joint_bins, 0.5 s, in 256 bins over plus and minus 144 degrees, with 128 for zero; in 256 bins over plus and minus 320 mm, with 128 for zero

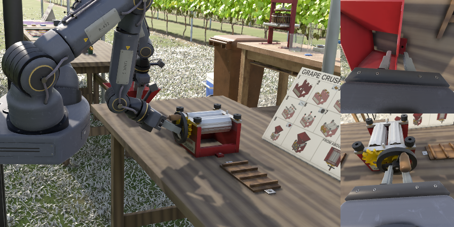R joints -38 68 -5 125 23 -66 -12, 451 50 88, 82 29 -49, 33 -94 0, 22. L joints 7 34 -39 110 -33 26 11, 329 505 89, -11 32 -94, 31 -89 -34, 32. Torso joints 589. Base. Camera 324 -1292 519, 8 96 -27, 100 -7 4

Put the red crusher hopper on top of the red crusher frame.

128 128 128 128 128 128 128 84 128 128 128 128 128 128 128 74 128 128 128 128
